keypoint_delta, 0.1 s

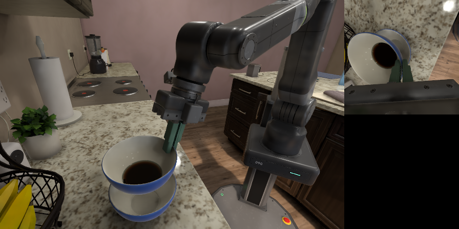R -1 225 304, -25 95 -16, 81 30 50, 4. Camera 369, 1 43 90, 100 -2 0

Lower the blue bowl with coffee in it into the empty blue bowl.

R501499501502501501494499496
